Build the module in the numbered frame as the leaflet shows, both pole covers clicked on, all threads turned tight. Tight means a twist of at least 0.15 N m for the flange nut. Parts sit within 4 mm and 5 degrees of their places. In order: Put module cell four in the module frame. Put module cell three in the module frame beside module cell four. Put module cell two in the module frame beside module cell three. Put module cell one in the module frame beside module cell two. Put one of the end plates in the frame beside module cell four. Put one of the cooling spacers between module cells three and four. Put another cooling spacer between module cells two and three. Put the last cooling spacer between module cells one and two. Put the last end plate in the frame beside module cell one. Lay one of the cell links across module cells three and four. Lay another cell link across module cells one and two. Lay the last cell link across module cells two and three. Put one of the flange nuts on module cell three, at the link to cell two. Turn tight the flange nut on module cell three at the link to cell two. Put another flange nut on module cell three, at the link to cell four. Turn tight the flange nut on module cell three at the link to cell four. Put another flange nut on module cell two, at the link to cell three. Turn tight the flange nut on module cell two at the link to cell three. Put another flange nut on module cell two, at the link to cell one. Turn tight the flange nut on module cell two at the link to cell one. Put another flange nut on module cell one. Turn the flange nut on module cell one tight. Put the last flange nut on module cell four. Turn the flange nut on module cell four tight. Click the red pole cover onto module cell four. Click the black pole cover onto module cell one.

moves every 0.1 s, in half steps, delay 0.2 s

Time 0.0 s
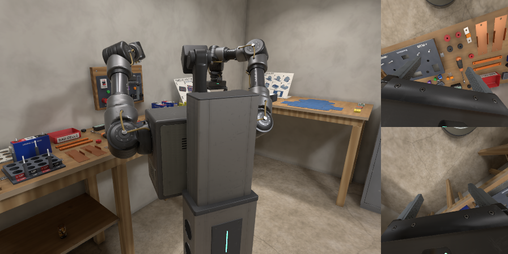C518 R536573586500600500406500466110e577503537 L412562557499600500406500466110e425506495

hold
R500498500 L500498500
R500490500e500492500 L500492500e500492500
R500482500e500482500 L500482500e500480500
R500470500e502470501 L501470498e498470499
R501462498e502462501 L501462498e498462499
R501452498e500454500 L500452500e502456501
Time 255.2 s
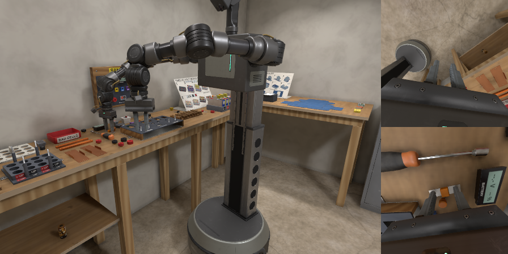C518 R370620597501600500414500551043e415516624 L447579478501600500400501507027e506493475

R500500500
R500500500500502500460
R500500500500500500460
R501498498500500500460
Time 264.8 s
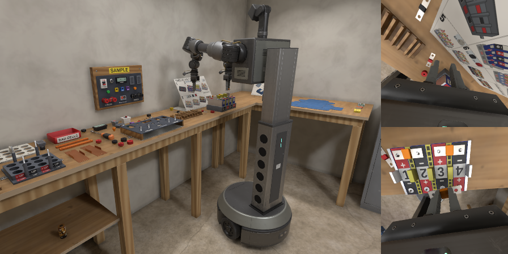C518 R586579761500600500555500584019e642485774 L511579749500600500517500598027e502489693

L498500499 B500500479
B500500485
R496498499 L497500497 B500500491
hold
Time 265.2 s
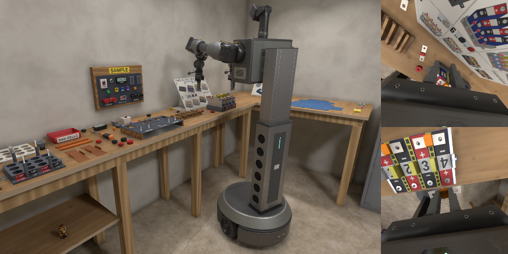C518 R595579763500600500561500579019e651485772 L520579757500600500525500597027e506489700

hold
hold
L500500500
hold
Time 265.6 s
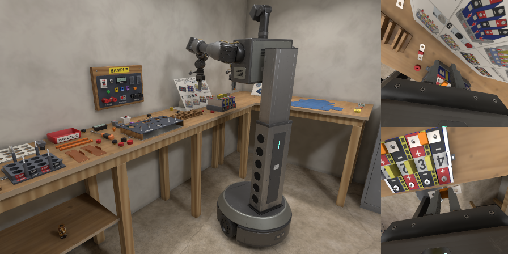C518 R596578763500600500562500579019e651485772 L520579757500600500526500597027e506489701

hold
R484502487
R466506471500502500500
R441510453500504500500
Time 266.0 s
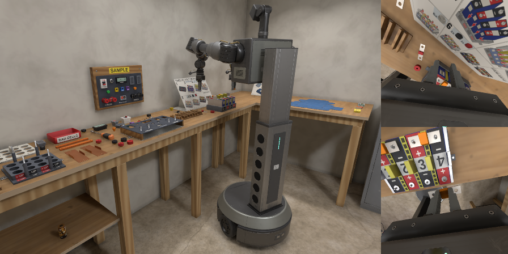C518 R595579763500600500562500579019e650485772 L520579757500600500526500597027e506489701

R430514444
R433524445500504500500
R447534455
R469540475500502500500
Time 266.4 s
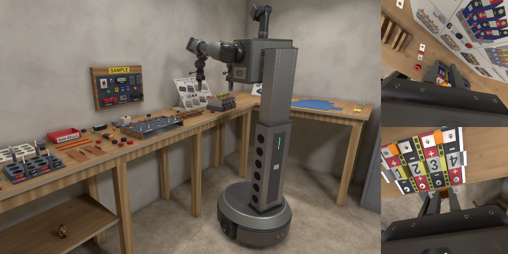C518 R583581753500600500563500577019e637488768 L520579757500600500525500597027e506489701

R488540491
R501528498
hold
hold
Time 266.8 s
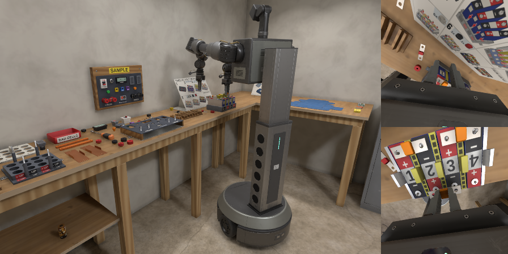C518 R579589750500600500564500577019e632494767 L520579757500600500526500597027e506489701

hold
hold
hold
hold
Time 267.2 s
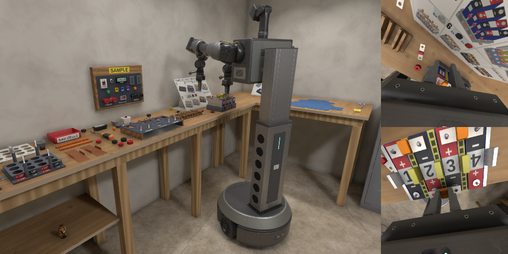C518 R579589750500600500564500577019e632494767 L520579757500600500526500597027e506489701

R500506500
R500512500500502500500
R500518500
R500518500
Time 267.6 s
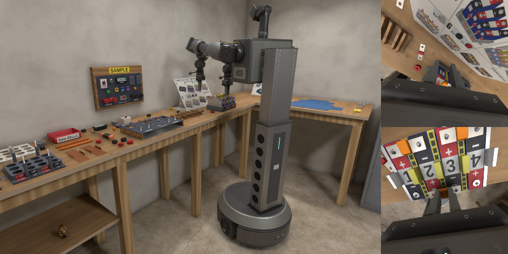C518 R579590750500600500565500576019e632495767 L520579757500600500526500597027e506489701

R502518501
R503516499
hold
R500504500
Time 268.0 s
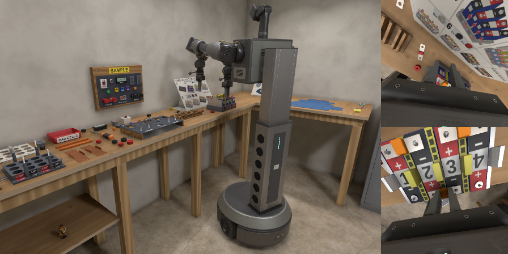C518 R580593750500600500565500576019e631497767 L520579757500600500526500597027e506489701

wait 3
R500502500500500500510
R500502500502500501508
hold
hold
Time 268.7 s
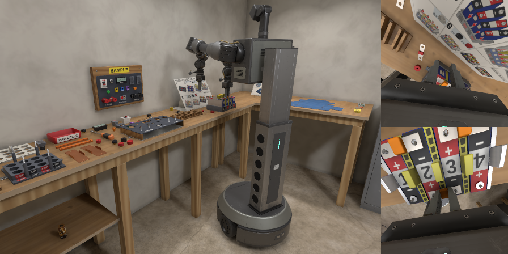C518 R580594750500600500565500576019e631497767 L520579757500600500526500597027e506489701

hold
hold
hold
hold
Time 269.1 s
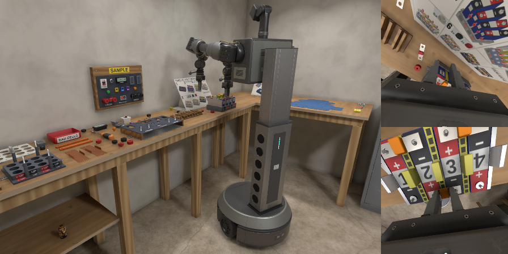C518 R580594750500600500565500576027e631498767 L520579757500600500526500597027e506489701

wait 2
R500476500 L487502480500490500500
R504452501 L473506455500480500496
R519430512e527444507 L453510423500466500500
R539430522e549442513 L442514402500458500493
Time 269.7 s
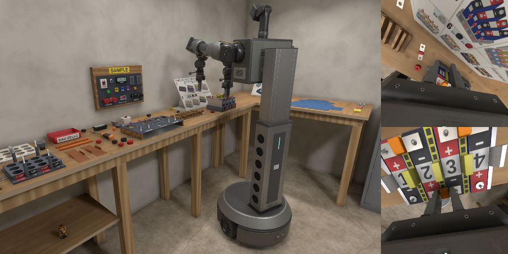C518 R580592750500600500565500576027e632495767 L519579755500600500522500598027e502489698

R568448540e575454522 L430516390500452500500e405504410
R594476555 L424518388500448500500e413494405
R611494568 L419516390498446499500e418498398
R613498569498500499500 L417516396498446499500e427504398
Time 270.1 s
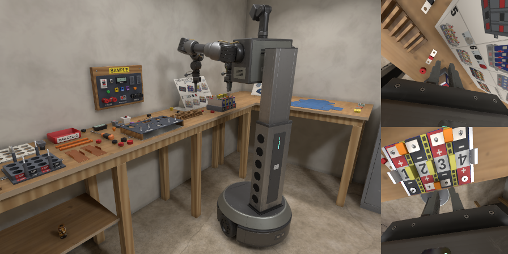C518 R591580757500600501565500576027e645486771 L505582734499600501490499599020e484490682

R609496567 L412518398498446499500
R606494564 L402520401500446500497
R600494562 L398520405500446500500
R594496557 L394518410500448500500
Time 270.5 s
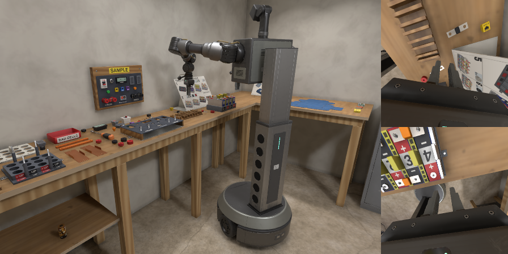C518 R612579770500600500565500576027e668485774 L488585715500600501455499589019e471492662

R580498547 L392518416498448499500e467516405
R559498535 L392518420498448499500e476512415
R531498519 L389518421499448502500e482512422
L387518421499448502500e486514428
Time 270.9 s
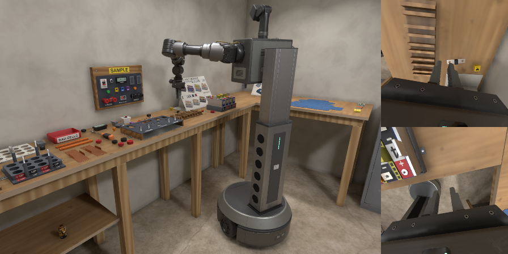C518 R628579779500600500565501576027e683485774 L468589698501600500427500568017e464495643

L386518420500448500500e489514431
L387518421500446500500e491516441
L387518421499446502500e493520452
L389516421499448502500e497514469
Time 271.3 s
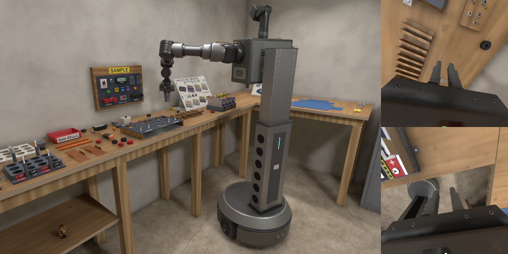C518 R629579780500600500565500576027e685485773 L449592685501600500410501543017e462498630

R502502501 L392520420499448502500
L396524426500450500500
L415542438500460500500
L437558458499472502500
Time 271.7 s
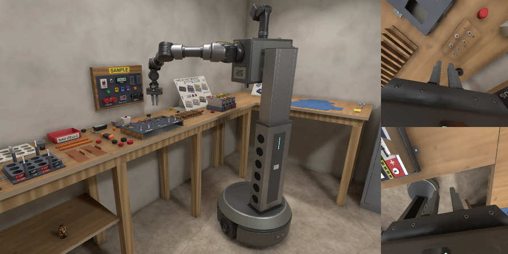C518 R629579780500600500565500576027e684485774 L428596670500600500400500509017e461502626

L468566478499486502500
L488560493
L500538500
hold
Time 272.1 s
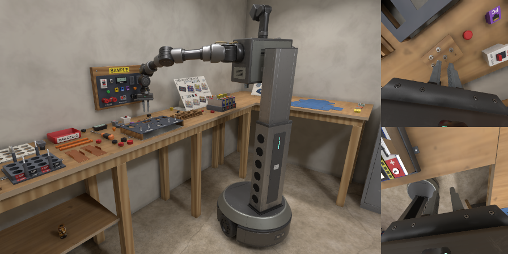C518 R629579780500600500565500576027e684485773 L417607662501600500400501492017e462510630

hold
hold
hold
L500500500
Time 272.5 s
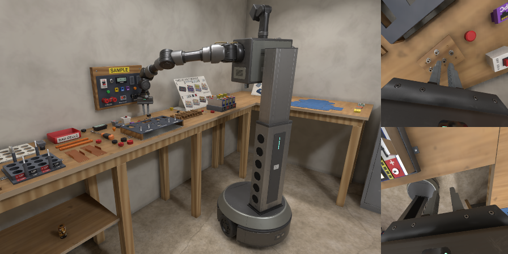C518 R629579780500600500565500576027e684485774 L417610662500600500400500492017e462511631

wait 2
L499518502500508500500
L501534503500516500500
L501542503500516500500
L499534502
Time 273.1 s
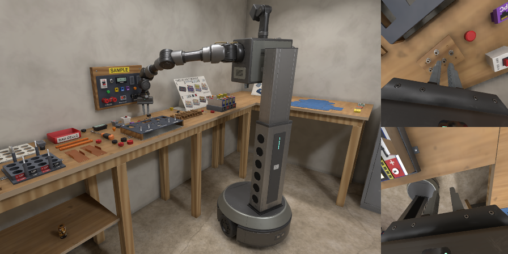C518 R629579780500600500565500576027e684485773 L417613662500600500400500497017e463513632

hold
L500506500
hold
L502500501500500500483
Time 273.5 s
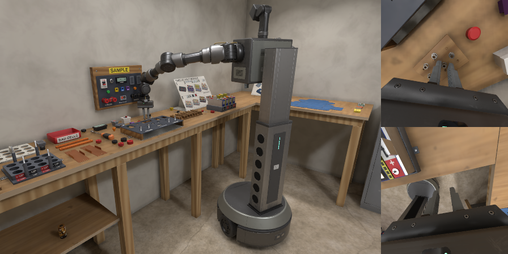C518 R629579780500600500565500576027e684485774 L417618662500600500400500500017e463516634

hold
L500500500
hold
hold
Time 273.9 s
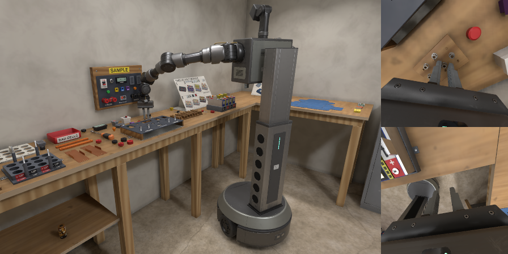C518 R629579780500600500565500576027e684485773 L417617662500600500400500500009e463516634

hold
L500474500
L500446500
L500412500
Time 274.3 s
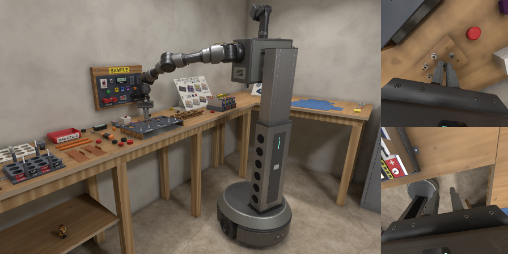C518 R629579780500600500565500576027e684485773 L417617662500600500400500500009e463515634

L503394499e494432467
L506374502e494422467
L516372509
L551408533
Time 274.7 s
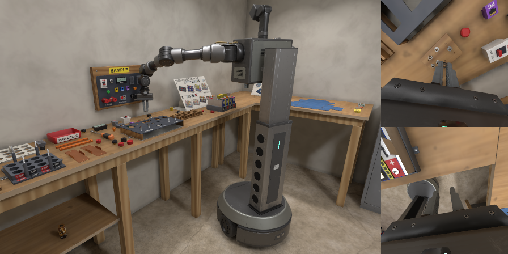C518 R629579780500600500565500576027e684485773 L417597662500600500400500500009e461503627

L587452558498502499500
L613482578
L620492582500502500500e501492518
L622498583501502498500e503490536
